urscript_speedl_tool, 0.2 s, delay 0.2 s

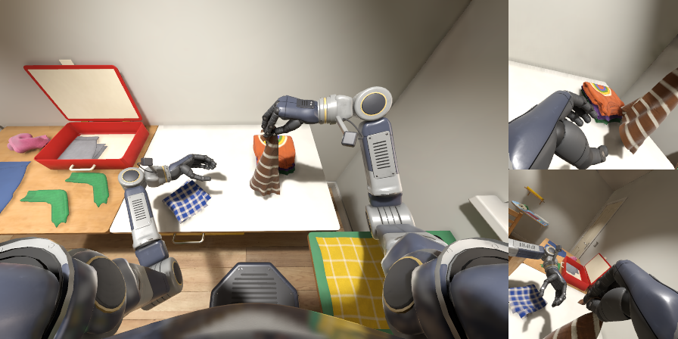R 37 321 352, -57 82 11, -80 -58 16, 0, tips 12 43 124, 21 47 124, 2 49 126, -12 47 122, -28 49 110. L -162 512 357, 91 38 -14, -16 2 -99, 47, tips 15 -16 124, 21 -78 125, 4 -78 126, -12 -78 122, -28 -80 109. Base. Head 0 54. Camera 1430, 0 81 58, 100 0 0

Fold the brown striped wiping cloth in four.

speedl(in_tool([-0.003, 0.008, -0.005, -0.02, 0.03, -0.02]), a=5) # right
rq_move(255) # right
set_thumb([0.000, 0.000, 0.000]) # right
set_index([0.000, 0.000, 0.000]) # right
set_middle([0.000, 0.000, 0.000]) # right
set_ring([0.000, 0.000, 0.000]) # right
set_little([0.000, 0.000, 0.000]) # right
speedl(in_tool([-0.002, 0.000, -0.002, 0.00, 0.07, 0.00]), a=5) # left
rq_move(130) # left
set_thumb([0.000, 0.000, 0.000]) # left
set_index([0.000, 0.000, 0.000]) # left
set_middle([0.000, 0.000, 0.000]) # left
set_ring([0.000, 0.000, 0.000]) # left
set_little([0.000, 0.000, 0.000]) # left
set_base([0.000, 0.000, 0.00])
set_head([0.00, 0.00])
